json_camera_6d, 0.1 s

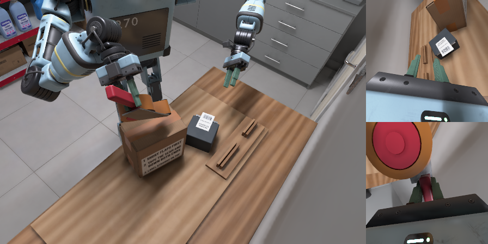R -138 -48 706, 35 94 6, 92 -33 -23, 22. L 190 -156 1056, -31 94 -15, -45 -1 89, 34. Base. Camera 938, 8 -62 -78
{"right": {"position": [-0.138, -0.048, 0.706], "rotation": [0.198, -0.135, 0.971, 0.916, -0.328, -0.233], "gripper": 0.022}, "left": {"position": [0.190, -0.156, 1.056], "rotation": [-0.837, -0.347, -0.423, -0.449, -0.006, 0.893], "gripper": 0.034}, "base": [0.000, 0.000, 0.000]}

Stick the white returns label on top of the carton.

{"right": {"position": [-0.150, -0.039, 0.702], "rotation": [0.261, -0.183, 0.948, 0.902, -0.303, -0.307], "gripper": 0.000}, "left": {"position": [0.181, -0.157, 1.057], "rotation": [-0.859, -0.353, -0.370, -0.416, 0.064, 0.907], "gripper": 0.037}, "base": [0.000, 0.000, 0.000]}
